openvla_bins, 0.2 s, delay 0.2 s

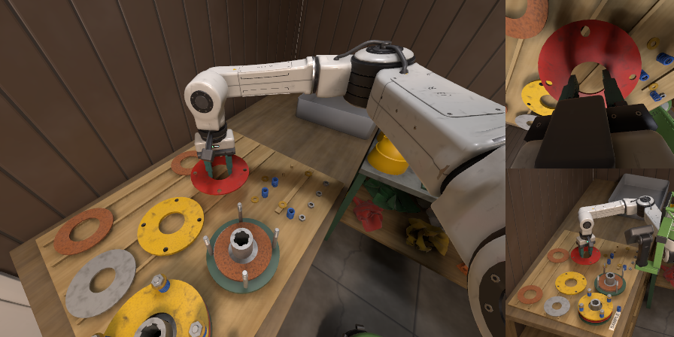R -96 6 547, 0 71 70, 98 -14 14, 45. Base. Camera 1303, 0 -72 -70

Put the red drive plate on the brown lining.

140 140 97 126 127 127 137 128 128 128
